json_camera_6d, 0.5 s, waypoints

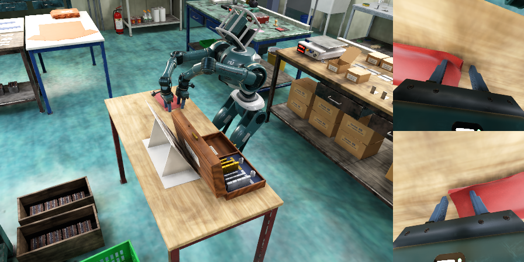R -196 -157 2011, 4 76 64, -48 -55 68, 52. L -113 -183 2048, -18 82 54, 47 56 -69, 52. Base. Camera 1066, 2 -81 -58
{"right": {"position": [-0.196, -0.157, 2.011], "rotation": [-0.879, 0.331, -0.343, -0.476, -0.552, 0.684], "gripper": 0.052}, "left": {"position": [-0.113, -0.183, 2.048], "rotation": [0.865, -0.130, 0.484, 0.467, 0.558, -0.686], "gripper": 0.052}, "base": [0.000, 0.000, 0.000]}

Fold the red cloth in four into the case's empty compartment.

{"right": {"position": [-0.206, -0.166, 2.028], "rotation": [-0.879, 0.334, -0.341, -0.476, -0.556, 0.682], "gripper": 0.019}, "left": {"position": [-0.123, -0.191, 2.065], "rotation": [0.864, -0.135, 0.485, 0.469, 0.566, -0.678], "gripper": 0.000}, "base": [0.000, 0.000, 0.000]}
